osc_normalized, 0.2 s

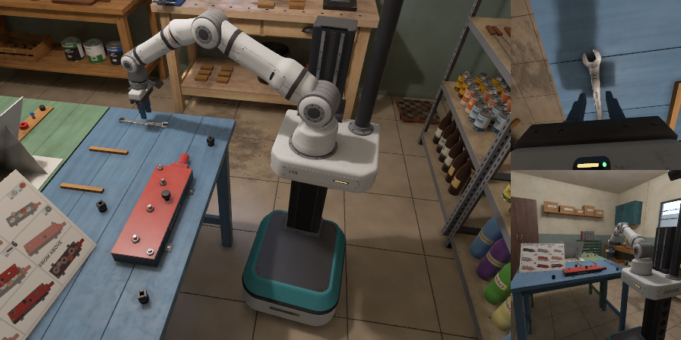R -24 -687 58, 0 0 -100, 100 8 0, 36. Base. Camera 1042 67 898, -70 -19 -68, -27 96 1

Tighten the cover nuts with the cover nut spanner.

[0.001, 0.002, -0.024, 0.001, 0.000, 0.008, 0.34, 0.000, 0.000, 0.000]
